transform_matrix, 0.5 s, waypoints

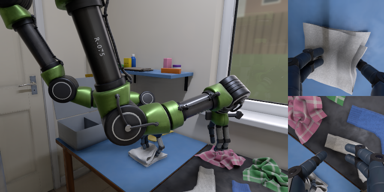R 526 -390 147, 9 0 -100, -70 -71 -7, 35, tips 0 -26 146, 12 26 147, -12 25 147. L 483 -114 38, 5 16 -99, -7 -98 -16, 53, tips 0 38 145, 12 -32 146, -12 -32 146. Base. Camera -126 -588 467, 74 64 -22, 65 -76 1
right matrix: 0.705 -0.704 0.088 0.526 -0.707 -0.707 0.005 -0.390 0.059 -0.066 -0.996 0.147; gripper: 0.035; thumb: 0.000 -0.026 0.146; index: 0.012 0.026 0.147; middle: -0.012 0.025 0.147
left matrix: 0.996 -0.075 0.046 0.483 -0.081 -0.984 0.161 -0.114 0.034 -0.164 -0.986 0.038; gripper: 0.053; thumb: 0.000 0.038 0.145; index: 0.012 -0.032 0.146; middle: -0.012 -0.032 0.146
base: 0.000 0.000 0.000

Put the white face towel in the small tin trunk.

right matrix: 0.705 -0.704 0.088 0.526 -0.707 -0.707 0.004 -0.390 0.059 -0.066 -0.996 0.147; thumb: 0.000 -0.027 0.146
left matrix: 0.994 -0.070 0.078 0.478 -0.081 -0.987 0.139 -0.152 0.068 -0.144 -0.987 0.038; gripper: 0.012; thumb: 0.000 0.020 0.143; index: 0.012 -0.011 0.144; middle: -0.012 -0.011 0.144
